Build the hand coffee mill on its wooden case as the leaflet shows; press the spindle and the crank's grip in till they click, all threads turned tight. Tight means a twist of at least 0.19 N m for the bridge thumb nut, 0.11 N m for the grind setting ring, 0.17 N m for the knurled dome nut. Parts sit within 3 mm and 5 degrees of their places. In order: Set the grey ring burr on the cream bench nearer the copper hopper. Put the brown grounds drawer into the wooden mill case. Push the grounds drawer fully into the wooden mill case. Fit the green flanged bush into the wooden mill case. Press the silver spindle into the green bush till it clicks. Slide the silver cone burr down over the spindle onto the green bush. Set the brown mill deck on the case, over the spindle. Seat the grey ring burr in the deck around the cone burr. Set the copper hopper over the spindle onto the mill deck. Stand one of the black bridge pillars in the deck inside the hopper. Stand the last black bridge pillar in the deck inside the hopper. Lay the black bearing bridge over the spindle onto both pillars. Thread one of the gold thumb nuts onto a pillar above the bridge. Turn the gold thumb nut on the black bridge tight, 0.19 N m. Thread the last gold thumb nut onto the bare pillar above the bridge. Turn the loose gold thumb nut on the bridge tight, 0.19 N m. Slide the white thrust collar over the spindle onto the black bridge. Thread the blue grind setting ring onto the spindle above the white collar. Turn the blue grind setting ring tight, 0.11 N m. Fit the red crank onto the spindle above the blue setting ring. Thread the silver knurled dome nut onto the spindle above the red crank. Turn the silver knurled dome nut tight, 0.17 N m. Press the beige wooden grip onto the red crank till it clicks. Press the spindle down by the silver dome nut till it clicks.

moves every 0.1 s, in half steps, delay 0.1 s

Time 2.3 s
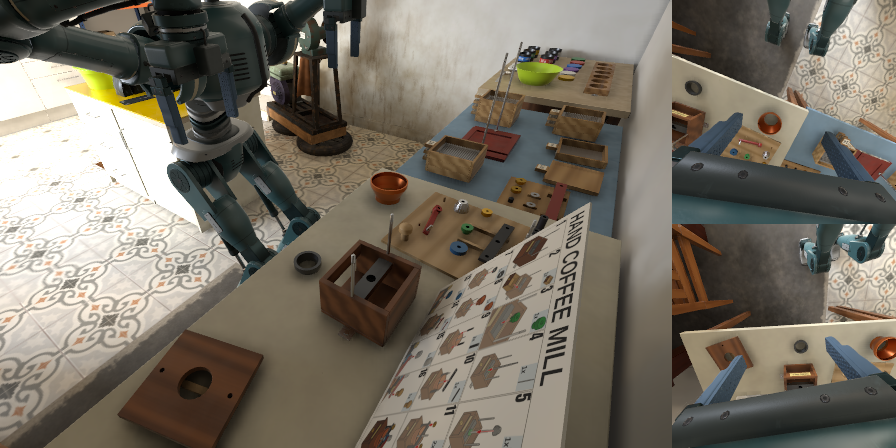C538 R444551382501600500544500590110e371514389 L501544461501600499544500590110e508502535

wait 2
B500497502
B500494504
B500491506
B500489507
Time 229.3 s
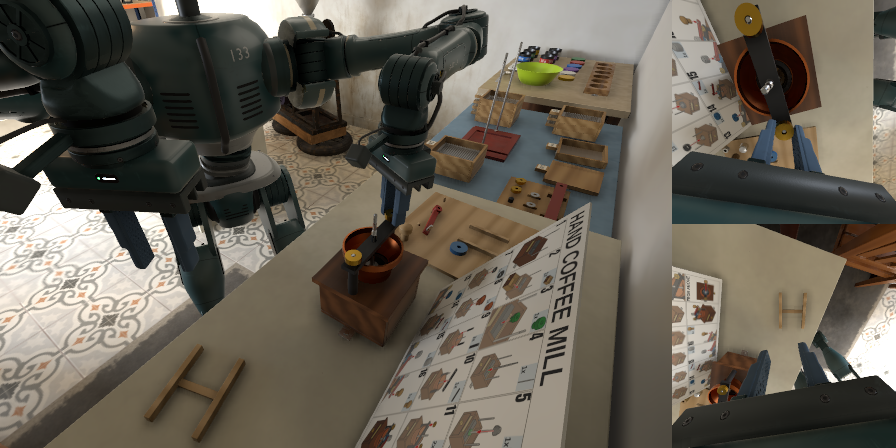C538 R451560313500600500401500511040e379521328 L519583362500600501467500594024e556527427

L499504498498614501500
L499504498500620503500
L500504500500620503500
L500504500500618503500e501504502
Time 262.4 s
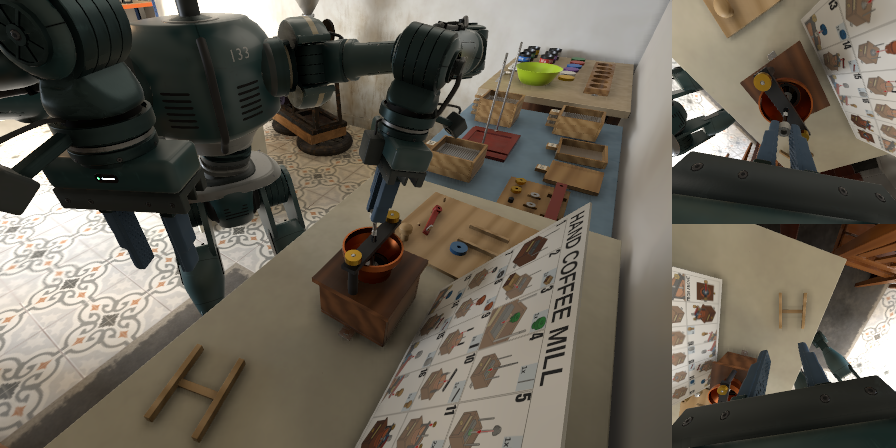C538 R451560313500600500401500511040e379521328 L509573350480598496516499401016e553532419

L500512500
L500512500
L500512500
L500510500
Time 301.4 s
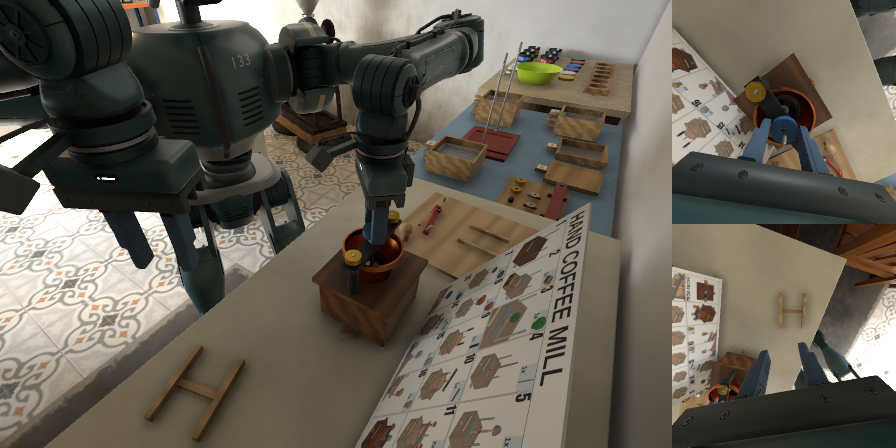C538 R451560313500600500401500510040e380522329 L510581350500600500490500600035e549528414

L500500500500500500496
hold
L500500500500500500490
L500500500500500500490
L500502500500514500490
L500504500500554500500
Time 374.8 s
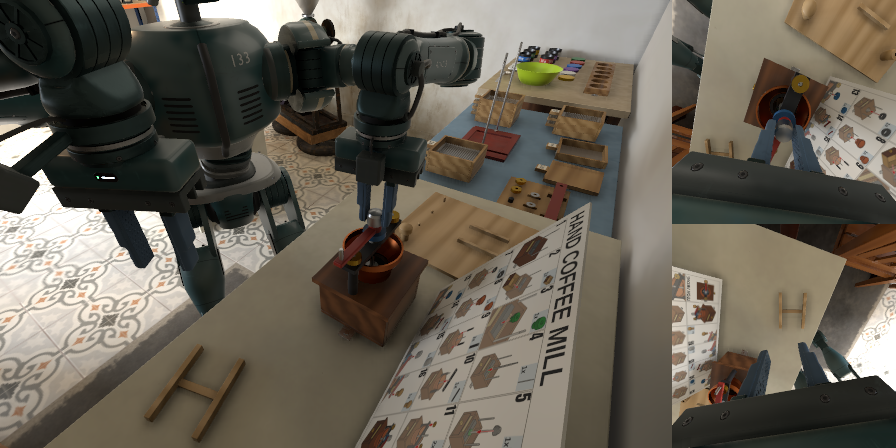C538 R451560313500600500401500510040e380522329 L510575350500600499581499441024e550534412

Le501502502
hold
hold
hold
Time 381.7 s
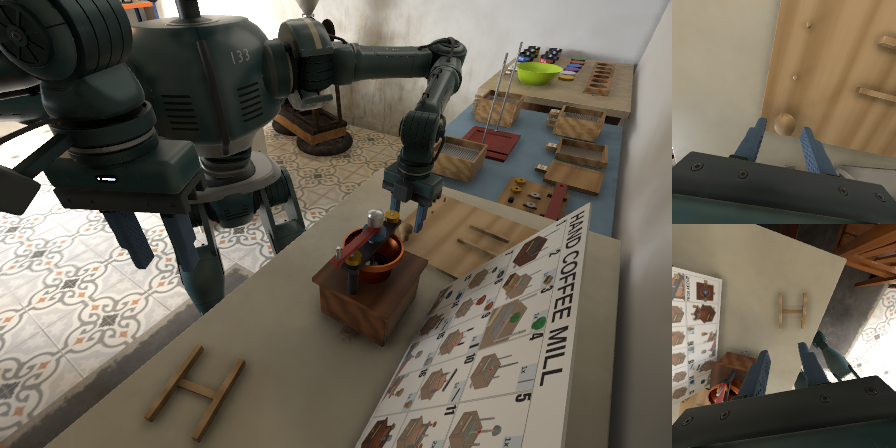C538 R451560313500600500401500510040e379521329 L533615394500600500575500434048e560546463

L500520500
L500506500
L500500500
L500500500500500500460
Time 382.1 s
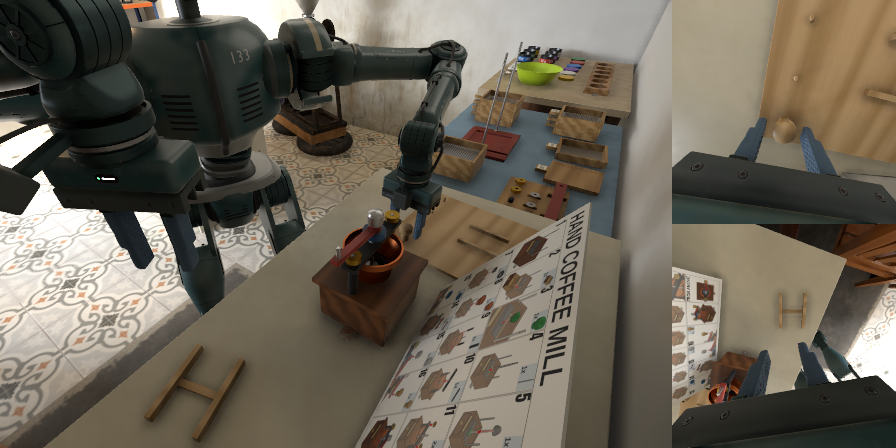C538 R451560313500600500401500511040e379521329 L533617394500600500575500434048e560547463

L500500500500500500460
L500500500500500500460
L500498500500500500463
hold
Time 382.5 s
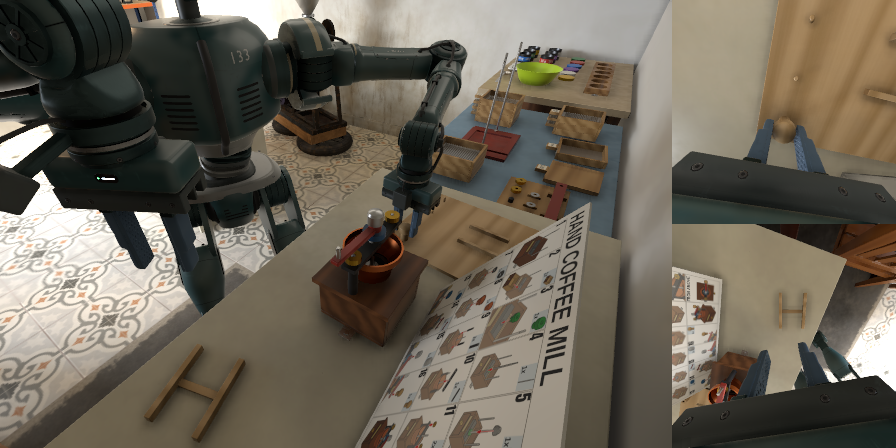C538 R451560313500600500401500511040e379521329 L533617394500600500575500434028e560547463

L500500500
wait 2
L500480500
L499456498
L498434494
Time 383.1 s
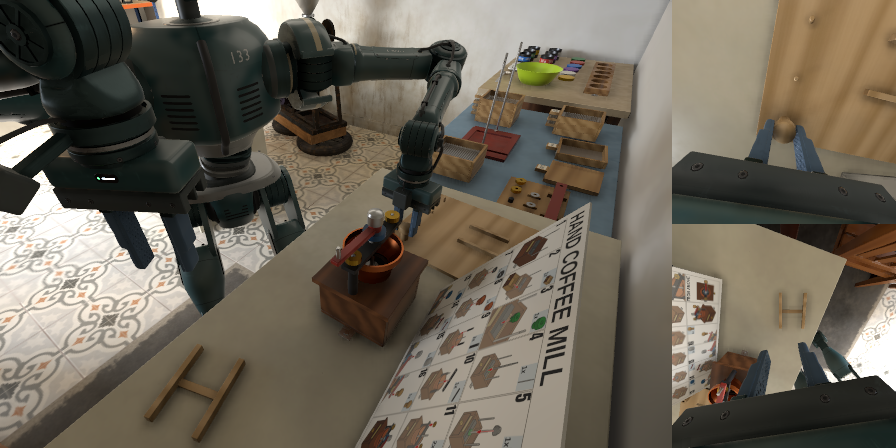C538 R451560313500600500401500511040e379521329 L533614394500600500575500434028e560546464

L493424488
L487410475500498500500
L480400465
L475398456500498500500
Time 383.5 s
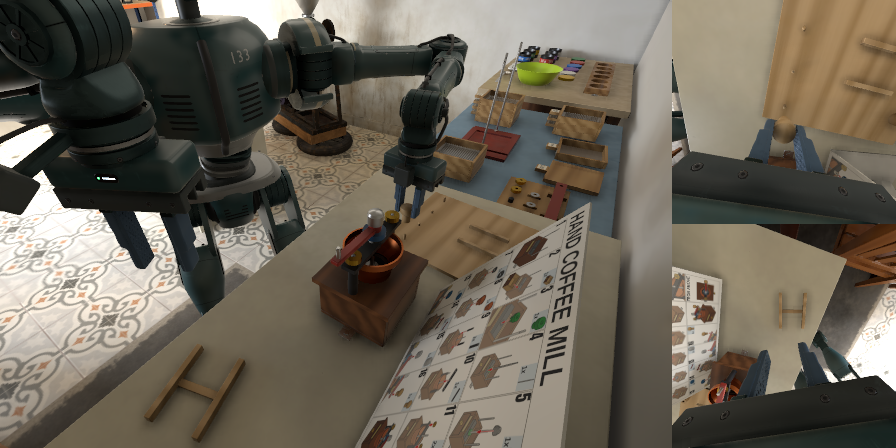C538 R451560313500600500401500511040e379521329 L531598391500600499576499435028e560543459

L471404450500498500500e501464427
L466408443500496500500
L465412439500496500500
L460420432501496502500
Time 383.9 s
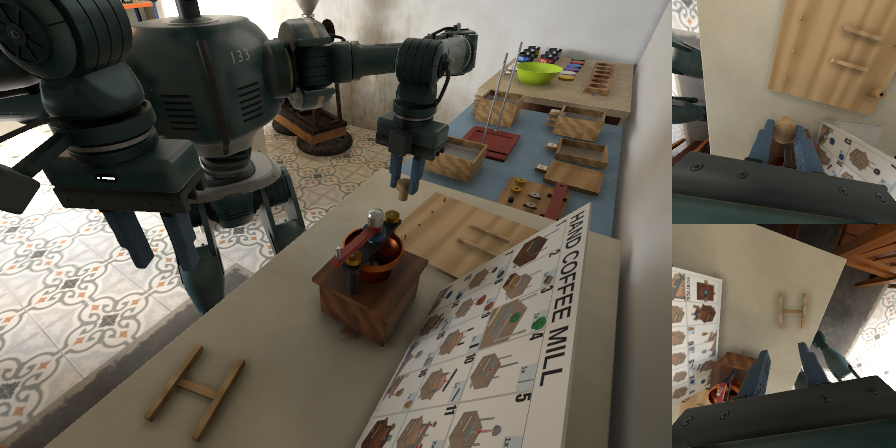C538 R451560313500600500401500511040e379521329 L525577380500600499577499436028e560535443

L458426426500496500500
L455434421
L451442417500498500500e461454410
L448452412500496500500e452444414
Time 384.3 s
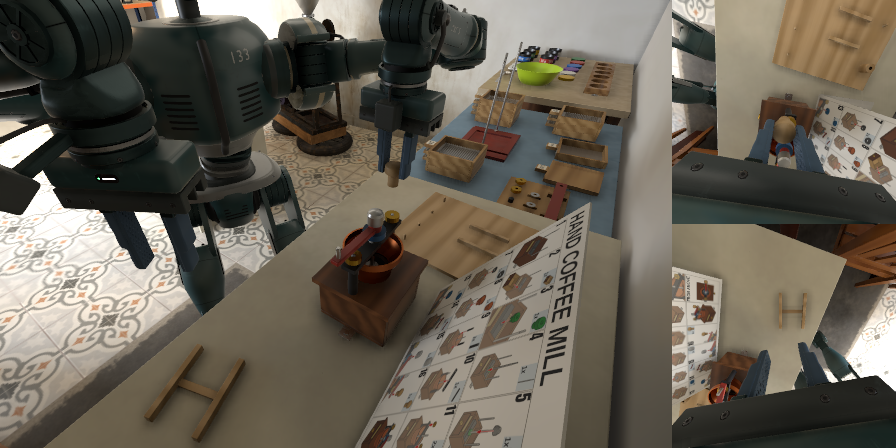C538 R451560313500600500401500511040e379521329 L515561363500600500579500438028e554527423

L445462409e445448419
L445480404497496500500
L445498404
L447520407
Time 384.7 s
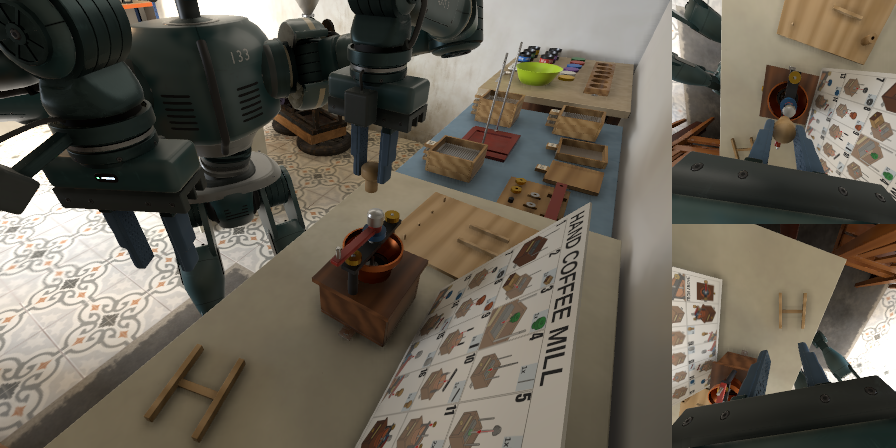C538 R451560313500600500401500511040e379521329 L504556346500600500580500440028e541520405

L450536415499498498500
L463540436
L476536458
L491524477
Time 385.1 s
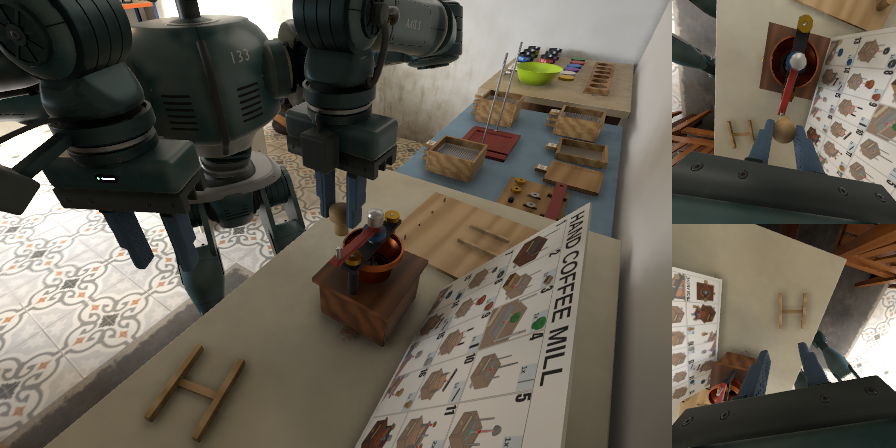C538 R451560313500600500401500511040e379521329 L495562329501600500581500441028e531522393

L497512490498500501500
L498504497
hold
hold
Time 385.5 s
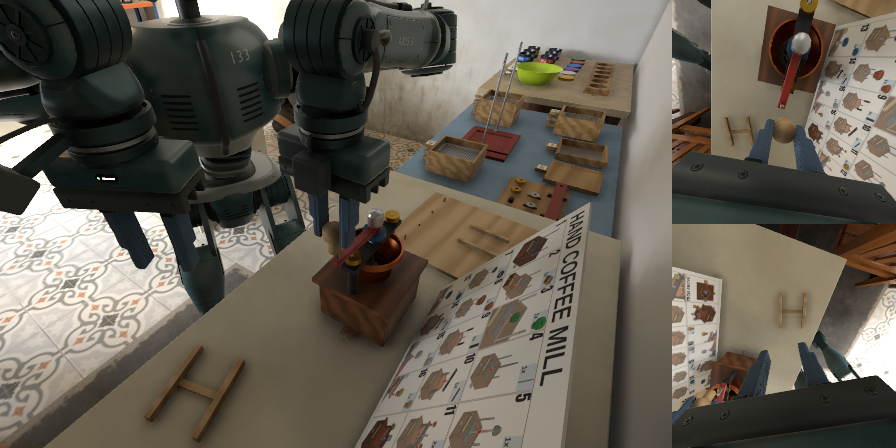C538 R451560313500600500401500510040e379521329 L494564328500600499581500441028e531523392

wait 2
L501500502
L502502506
L503504508
L503504510
L502502509e506492508
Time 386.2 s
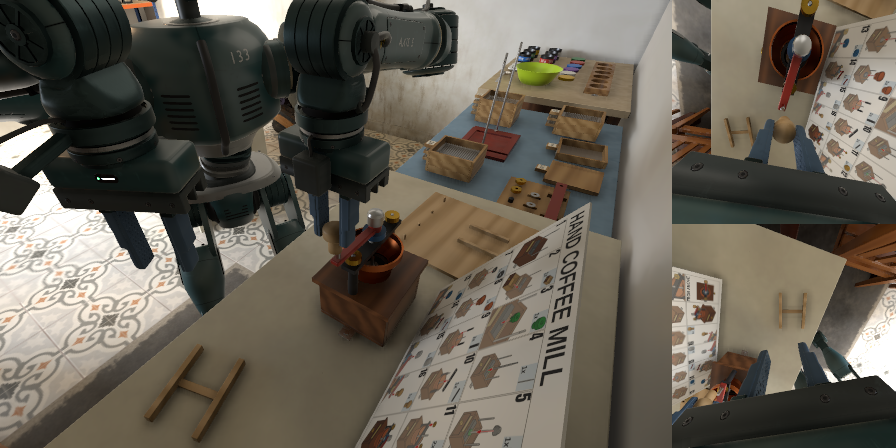C538 R451560313500600500401500511040e379521329 L494565329500600499581500441028e532524393

L502502509e507492510
L503502508500498500500e508498507
L504504509
L503504510
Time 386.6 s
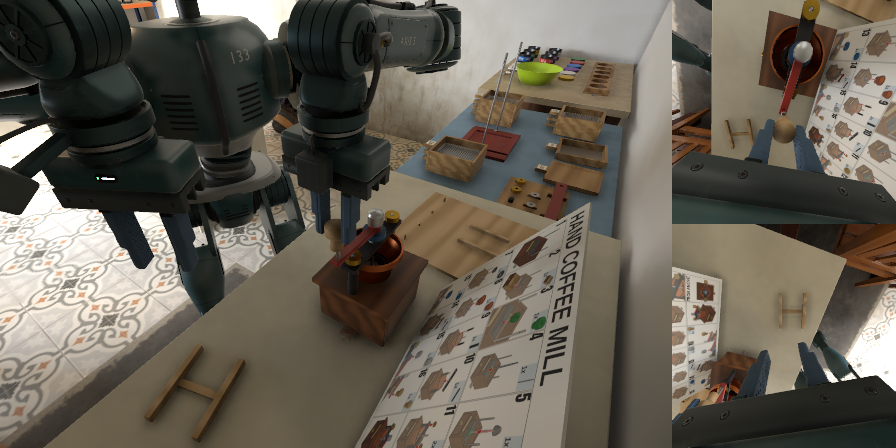C538 R451559313500600500401500510040e379521329 L495565331500600499581500442028e533523395

L502502509
L502504506
L502508503
L501510502
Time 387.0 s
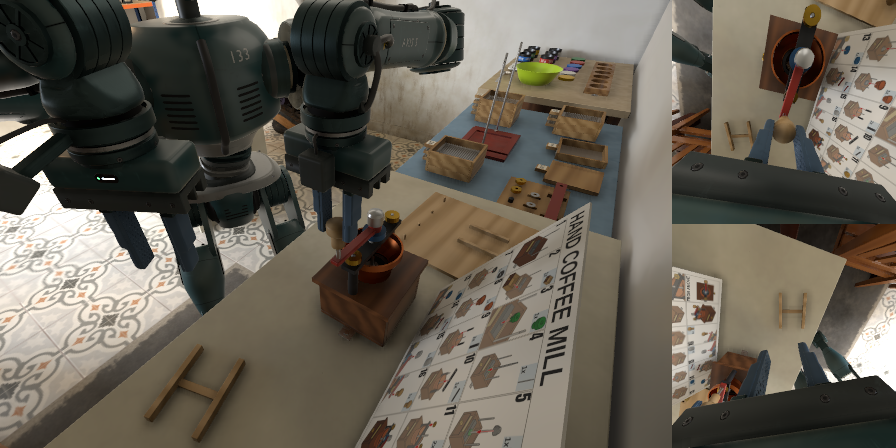C538 R451560313500600500401500511040e379521329 L495566333500600499581500442028e535524396

L500510500
L500510500
L500512500
L500512500
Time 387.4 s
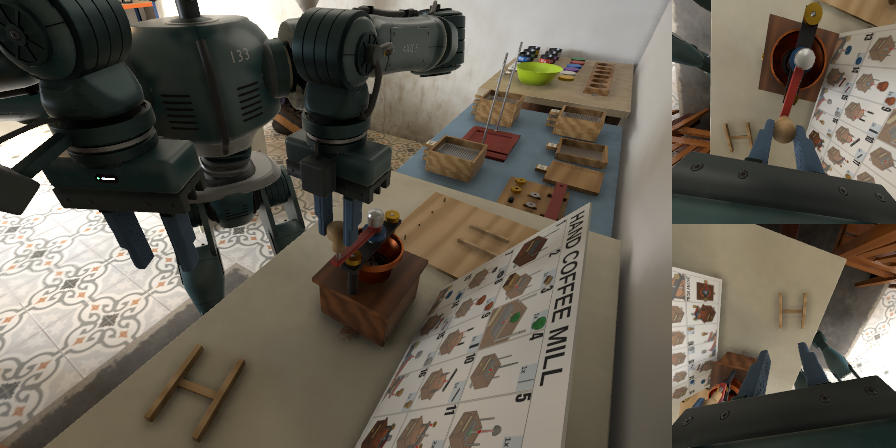C538 R451560313500600500401500511040e379521329 L495568333500600500581500442028e535525396

L500510500
L500510500
L500510500
L500510500
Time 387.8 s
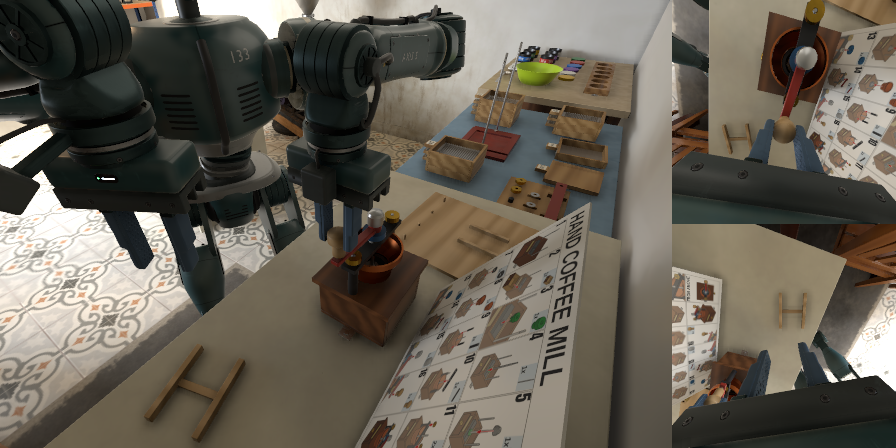C538 R451560313500600500401500511040e379521329 L495570333500600500581500442028e535526396

L500510500
L500508500
L500500500
hold
hold
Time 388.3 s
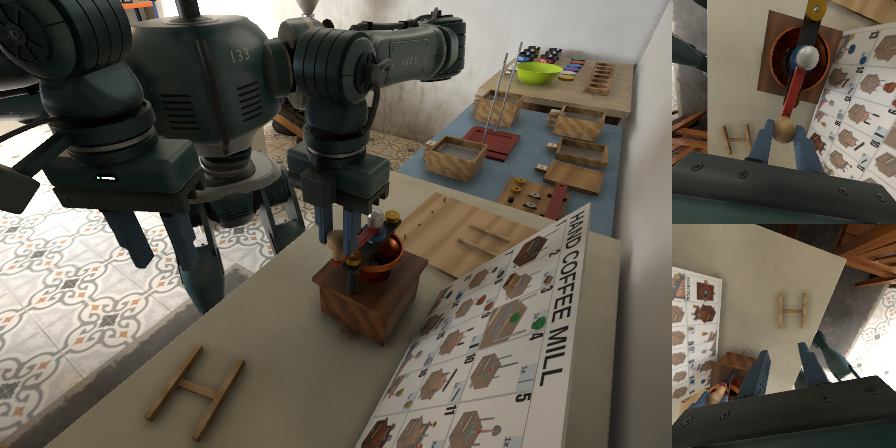C538 R451560313500600500401500511040e379521329 L495571333500600500581500442028e536526396

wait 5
L500498500
L502498499
hold
hold
L502500499
hold
L500500500
hold
hold
hold
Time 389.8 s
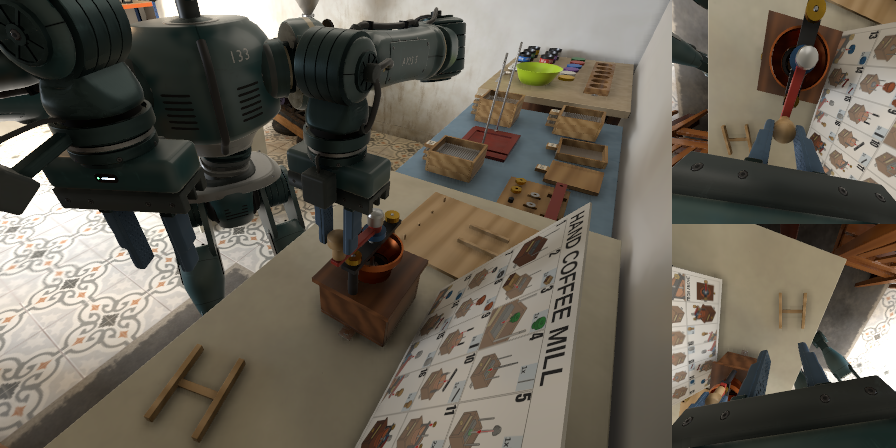C538 R451560313500600500401500511040e379521329 L495571333500600500581500442028e535526396

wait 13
L502500499
hold
hold
L500500500
hold
hold
hold
hold
hold
hold
hold
hold
hold
hold
L500506500
L500512500
L500516500
L501520502
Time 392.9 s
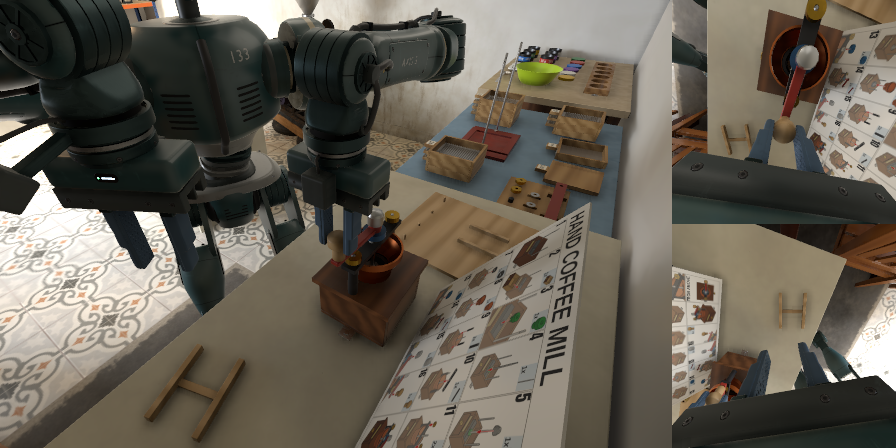C538 R451559313500600500401500511040e379521329 L495571333500600499581499442028e536526396

hold
hold
L505504504
L505496504
